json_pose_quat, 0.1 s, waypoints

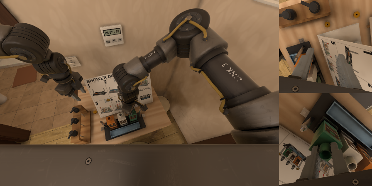R 357 47 956, 0 0 -100, -94 35 0, 21. L 400 316 1062, 0 0 -100, 98 -20 0, 43. Base. Head 0 56. Camera 121 0 1496, 56 0 -83, 0 -100 0
{"right": {"position": [0.357, 0.047, 0.956], "rotation": [0.000, -0.569, 0.822, -0.001], "gripper": 0.021}, "left": {"position": [0.400, 0.316, 1.062], "rotation": [0.001, -0.774, -0.633, -0.001], "gripper": 0.043}, "base": [0.000, 0.000, 0.000], "head": [-0.002, 0.980]}

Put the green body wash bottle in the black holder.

{"right": {"position": [0.357, 0.047, 0.936], "rotation": [0.000, -0.571, 0.821, -0.002], "gripper": 0.000}, "left": {"position": [0.400, 0.315, 1.061], "rotation": [-0.005, -0.774, -0.633, -0.001]}, "head": [-0.001, 0.977]}
